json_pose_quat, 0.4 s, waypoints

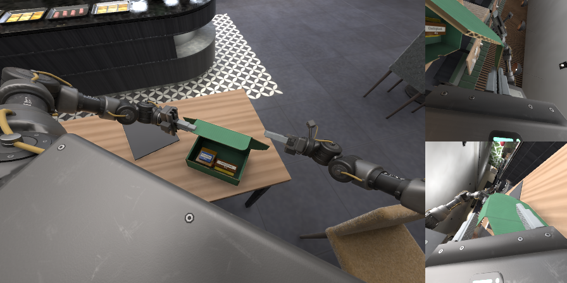R 526 -4 227, -6 100 0, 65 4 -76, 85. L 410 257 247, 6 -100 0, 14 0 99, 2. Base. Head 26 58. Camera 113 30 748, 47 23 -85, 44 -90 0
{"right": {"position": [0.526, -0.004, 0.227], "rotation": [0.671, -0.654, -0.267, -0.227], "gripper": 0.085}, "left": {"position": [0.410, 0.257, 0.247], "rotation": [0.705, 0.705, 0.070, -0.029], "gripper": 0.002}, "base": [0.000, 0.000, 0.000], "head": [0.453, 1.014]}

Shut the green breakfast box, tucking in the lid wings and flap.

{"right": {"position": [0.531, 0.065, 0.229], "rotation": [0.662, -0.650, -0.281, -0.247]}, "left": {"position": [0.410, 0.258, 0.231], "rotation": [0.701, 0.708, -0.037, 0.079], "gripper": 0.000}}
